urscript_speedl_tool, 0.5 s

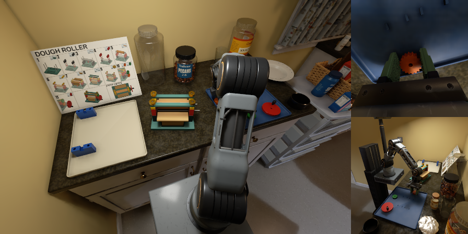R 243 576 588, 25 97 3, 14 0 -99, 41. Base. Camera 602, 0 78 63, 100 0 0

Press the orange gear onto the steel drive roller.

speedl(in_tool([0.007, 0.001, -0.037, 0.00, -0.05, 0.01]), a=5)
rq_move(172)
set_base([0.000, 0.000, 0.000])
